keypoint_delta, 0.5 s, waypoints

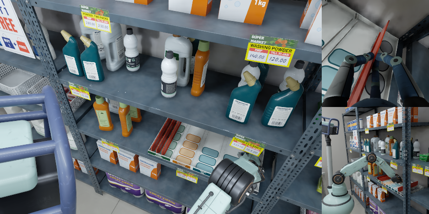R 447 1006 697, 27 56 78, 93 5 -36, 1, tips 0 -12 146, 6 4 145, -6 4 146. Base. Camera 1071, 0 69 72, 100 0 0

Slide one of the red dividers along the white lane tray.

R500514499505500499496499502t500510495i487493492m513493491 B500500500
